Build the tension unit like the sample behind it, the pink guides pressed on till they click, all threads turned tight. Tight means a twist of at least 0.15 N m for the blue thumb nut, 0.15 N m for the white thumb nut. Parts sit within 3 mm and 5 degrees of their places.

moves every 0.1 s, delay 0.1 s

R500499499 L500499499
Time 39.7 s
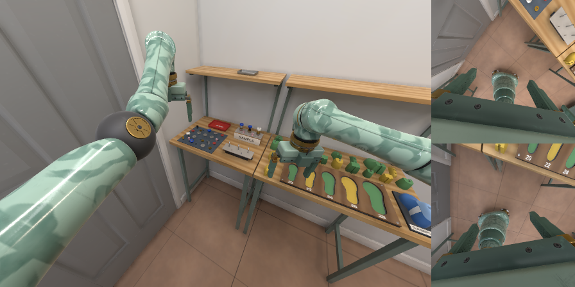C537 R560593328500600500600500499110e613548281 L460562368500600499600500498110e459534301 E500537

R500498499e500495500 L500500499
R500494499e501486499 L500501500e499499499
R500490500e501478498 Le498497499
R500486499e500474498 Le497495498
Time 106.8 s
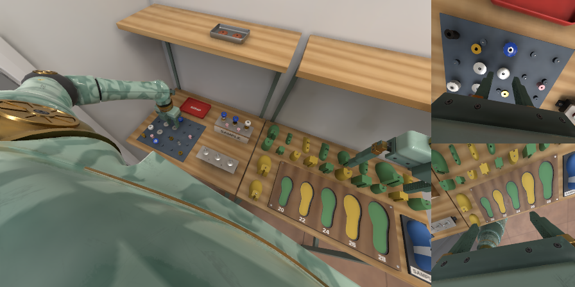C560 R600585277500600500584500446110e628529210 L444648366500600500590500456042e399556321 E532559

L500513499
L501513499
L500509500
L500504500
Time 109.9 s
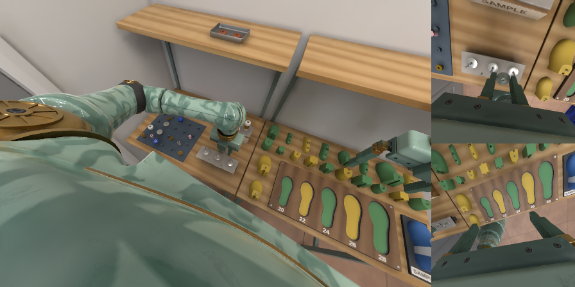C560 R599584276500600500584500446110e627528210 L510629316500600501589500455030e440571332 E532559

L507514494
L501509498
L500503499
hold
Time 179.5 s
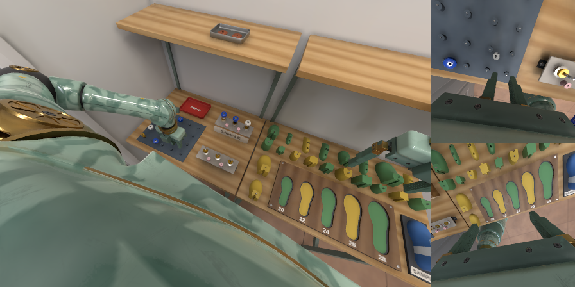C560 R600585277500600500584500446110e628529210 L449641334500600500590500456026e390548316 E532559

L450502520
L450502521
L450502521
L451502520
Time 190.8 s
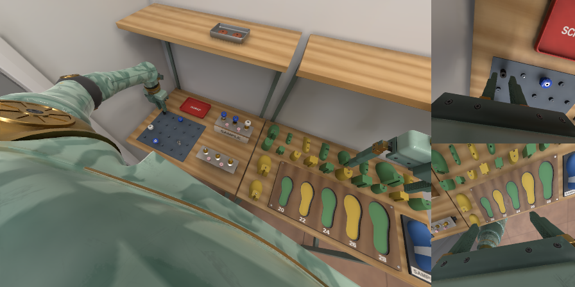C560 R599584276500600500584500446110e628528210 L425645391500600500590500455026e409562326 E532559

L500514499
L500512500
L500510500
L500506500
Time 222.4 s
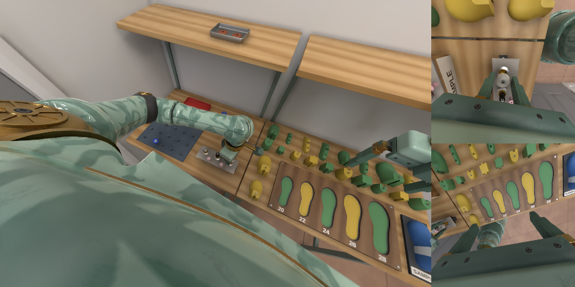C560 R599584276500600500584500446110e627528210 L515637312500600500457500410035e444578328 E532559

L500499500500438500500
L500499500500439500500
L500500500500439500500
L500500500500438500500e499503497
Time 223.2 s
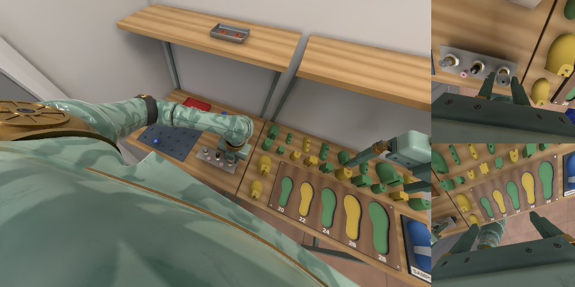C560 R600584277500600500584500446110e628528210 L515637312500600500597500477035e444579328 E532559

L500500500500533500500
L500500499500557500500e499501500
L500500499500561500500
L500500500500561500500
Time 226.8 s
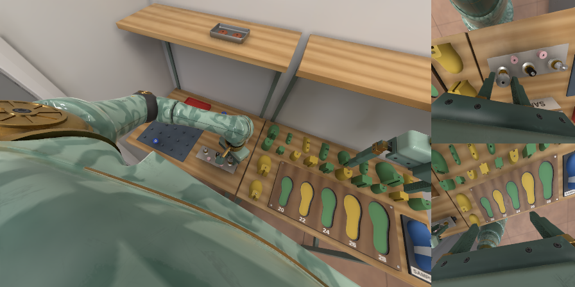C560 R599584277500600500584500446110e628528210 L515637312500600500421500561035e445577329 E532559

L500499500500438500500
L500499499500439500500e500504498
L500499499500439500500
L499500499500438500500
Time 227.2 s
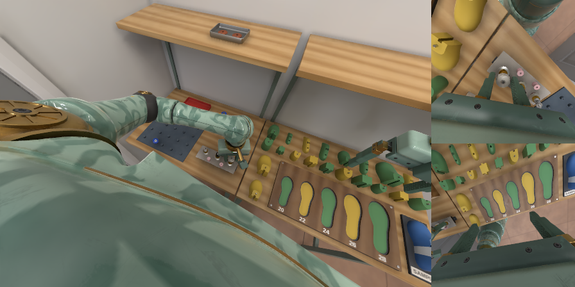C560 R599584276500600500584500446110e628528210 L515637312500600500401500487035e444577329 E532559

L500500500500438500500
L500500500500438500500
L500500500500438500500
L499499500500439500500e500503497
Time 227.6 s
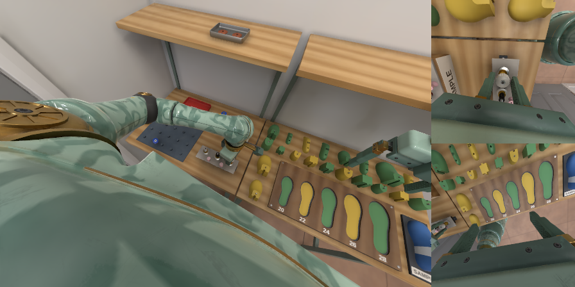C560 R599584276500600500584500446110e628528210 L515637312500600500458500409035e444578328 E532559

L499500500500439500500
L500500500500438500500
L500500500500438500500
L500499499500438500500
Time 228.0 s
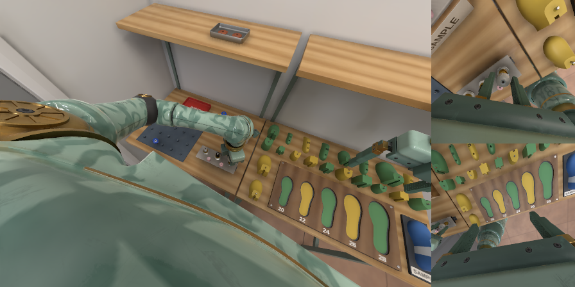C560 R599584276500600500584500446110e628528210 L515637312500600500545500410035e444579328 E532559

L500499499500438500500
L500500499500438500500e499503497
L500500500500447500486
L499500500500488500500
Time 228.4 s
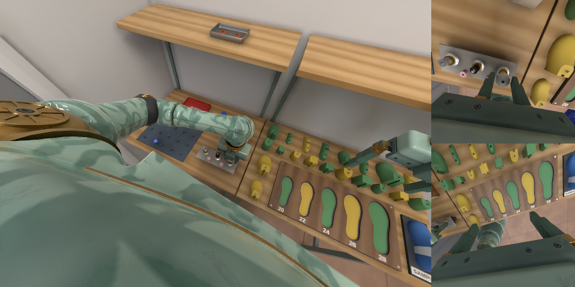C560 R599584277500600500584500446110e628528210 L515638312499600500598501478030e444580327 E532559

L500499500500533499500
L500499500500557499500
L500499500500562500500
L500499500500562500490e500500500
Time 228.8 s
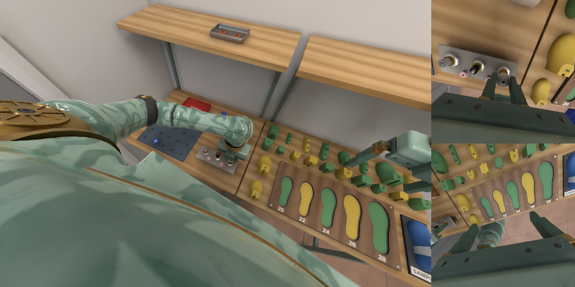C560 R600585277500600500584500446110e628528210 L515638312500600500578500438027e444579328 E532559

L500499500500562500500
L500499500500562500500
L501499499500562500500
L501499499500561500500
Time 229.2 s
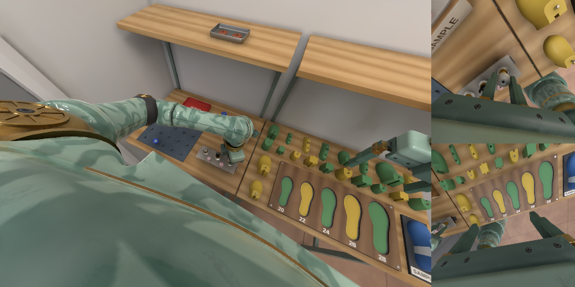C560 R600584277500600500584500446110e628528210 L515638312500600500500500400026e444578328 E532559

L501499499500561500500
L501499499500562500500e501501500
L500499499500562500500
L500499498500562500500
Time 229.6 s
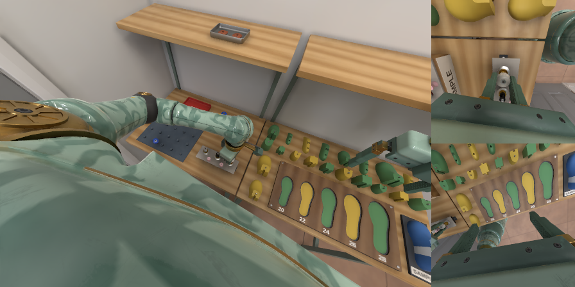C560 R599584276500600500584500446110e628528210 L515637312500600500422500437026e444578328 E532559

L500499498500562500500
L500499498500562500500
L500499498500562500500
L500499498500562500500e501501499
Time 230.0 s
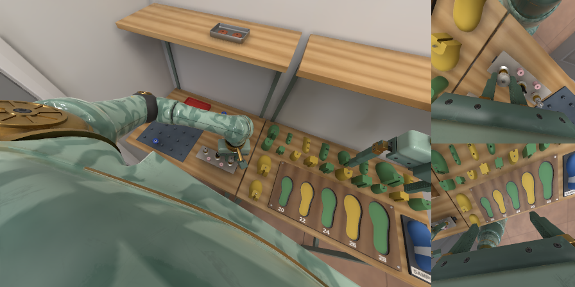C560 R599584276500600500584500446110e628528210 L515637312500600500402500522026e445577329 E532559

L499499498500561500500
L499499498500562500500
L499499498500562500500
L499499498500562500500
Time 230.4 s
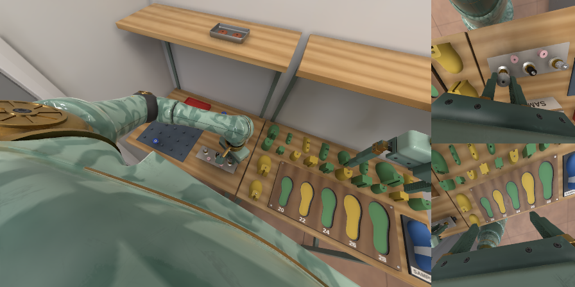C560 R599584276500600500584500446110e627528210 L515638312500600500456500590026e445577329 E532559

L499499499501562500500
L499499499501562500500e500500500
L498499499500557500500
L499499499500537500500
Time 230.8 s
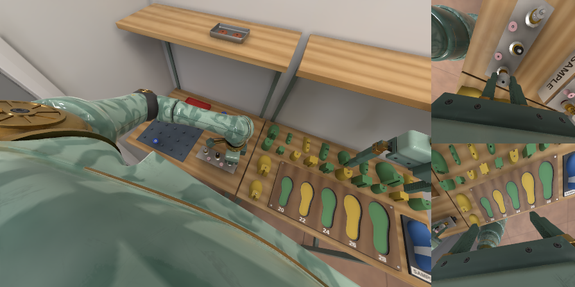C560 R599584276500600500584500446110e627528210 L515638312500600500532500595026e445576330 E532559

hold
hold
hold
L499499500500476500510
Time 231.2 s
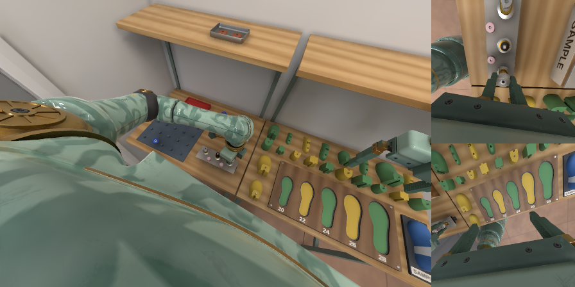C560 R599584276500600500584500446110e627528210 L515638312500600500561500579026e445576330 E532559

L499499500500452500509
L499499500501441500500
L499500500501441500500
L500500499500440500500e499504497
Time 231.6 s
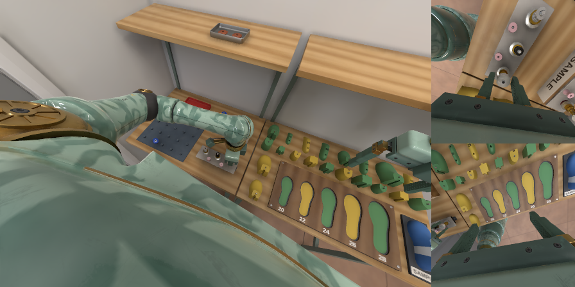C560 R599584276500600500584500446110e628528210 L515637312500600500500500600035e445576330 E532559

L500500499500440500500
L500500499500440500500
L500500500500441500500
L500499500500441500500
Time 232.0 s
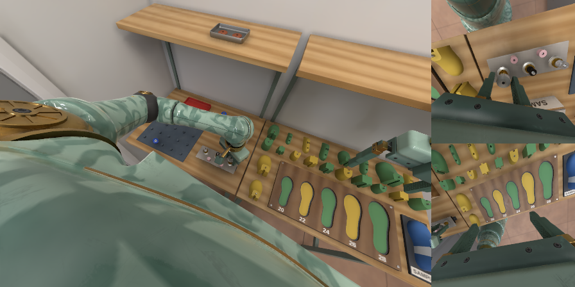C560 R599584277500600500584500446110e628528210 L515638312500600500424500565035e445577329 E532559

L499499500500440500500
L499499500500440500500e499503498
L500500500500440500500
L500500500500441500500
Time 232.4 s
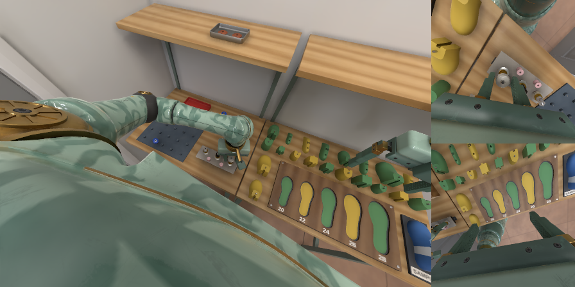C560 R599584276500600500584500446110e628528210 L515637312500600500401500484035e444578328 E532559

L500500500501441500500
L500500499500440500500
L500500499500440500500
L499499500500441500500e499503497
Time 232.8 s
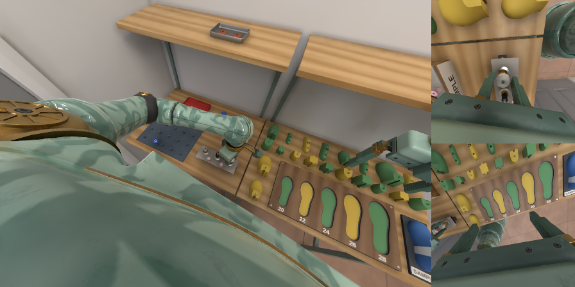C560 R599584276500600500584500446110e627528210 L515638312500600500448500414035e444578328 E532559

L500499500500441500500
L500500500500440500500
L500500500500440500500
L500500499500441500500
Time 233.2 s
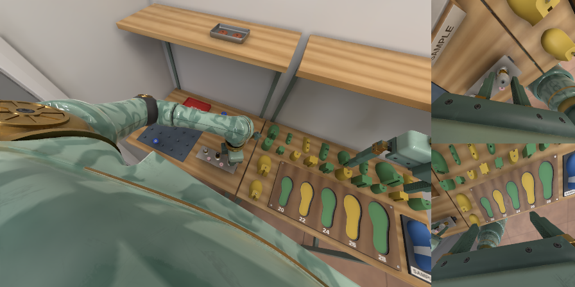C560 R600585277500600500584500446110e628528210 L515638312500600500531500405035e444579328 E532559

L500499499500441500500
L499500499500440500500
L499500500500448500485e498504498
L500500500500488500500
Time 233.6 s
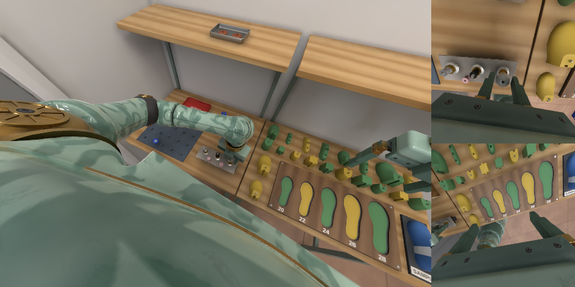C560 R599585277500600500584500446110e628528210 L515638312499600500588500452035e445579328 E532559

L500499500500532500500
L500499500500555500500
L500499500500560500500
L500499500500560500493
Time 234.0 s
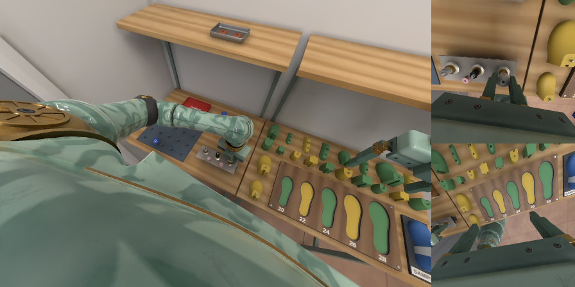C560 R599584276500600500584500446110e628528210 L515638312499600500568500426025e444579328 E532559

L500499500500560500500
L501499500500560500504e500500499
L501499499500560500500
L500499499500560500500
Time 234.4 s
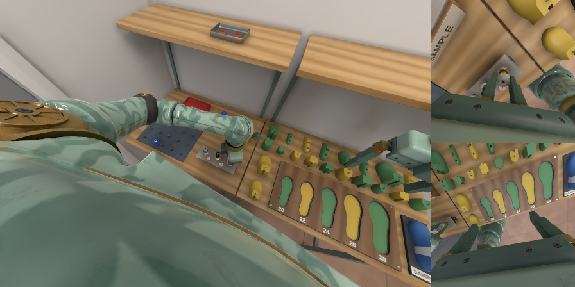C560 R600584276500600500584500446110e628528210 L515638312499600500487500401025e445579328 E532559

L500499499500560500500
L500499499500559500500
L500499499500559500500
L500499499500560500500e500501500
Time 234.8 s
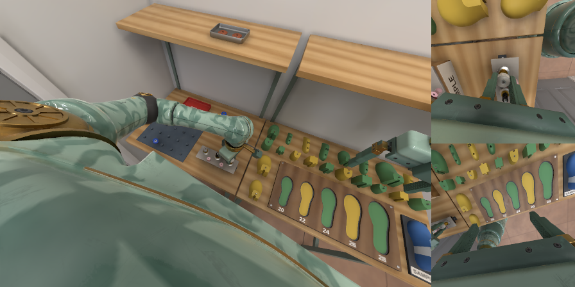C560 R599585276500600500584500446110e628528210 L515638312500600500423500436025e445578328 E532559

L500499498500560500500
L500499498500560500500
L500499498500560501500
L499499498500560501500
